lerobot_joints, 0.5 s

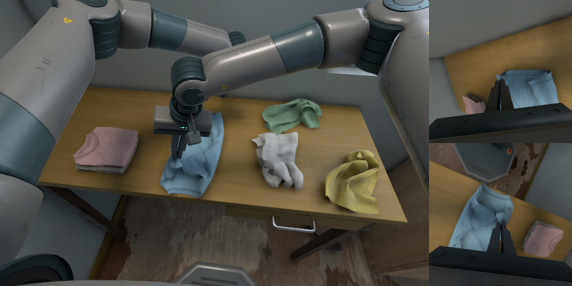R joints 97 3 -103 109 -93 62 -86, 451 157 919, 1 25 -97, -23 94 24, 4. L joints 96 10 -117 77 -92 98 -114, 667 164 900, -1 56 -83, 1 -83 -56, 4. Torso joints 696. Base. Head 7 53. Camera 131 10 1413, 60 7 -80, 12 -99 0
{"right_j1.pos": 96.6, "right_j2.pos": 3.1, "right_j3.pos": -103.2, "right_j4.pos": 109.4, "right_j5.pos": -93.0, "right_j6.pos": 62.2, "right_j7.pos": -86.1, "right_grip.pos": 3, "left_j1.pos": 96.3, "left_j2.pos": 9.9, "left_j3.pos": -116.6, "left_j4.pos": 77.5, "left_j5.pos": -91.8, "left_j6.pos": 97.8, "left_j7.pos": -113.7, "left_grip.pos": 3, "t1.pos": 696.3, "forward.pos": 0.0, "left.pos": 0.0, "turn_left.pos": 0.0, "pan.pos": 7.0, "tilt.pos": 52.7}

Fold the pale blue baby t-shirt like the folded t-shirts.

{"right_j1.pos": 92.7, "right_j2.pos": 13.1, "right_j3.pos": -105.4, "right_j4.pos": 116.4, "right_j5.pos": -100.8, "right_j6.pos": 54.5, "right_j7.pos": -106.9, "right_grip.pos": 4, "left_j1.pos": 93.1, "left_j2.pos": 0.9, "left_j3.pos": -122.2, "left_j4.pos": 69.1, "left_j5.pos": -93.9, "left_j6.pos": 104.1, "left_j7.pos": -113.4, "left_grip.pos": 0, "t1.pos": 697.2, "forward.pos": 0.1, "left.pos": 0.0, "turn_left.pos": 0.0, "pan.pos": 6.9, "tilt.pos": 52.6}
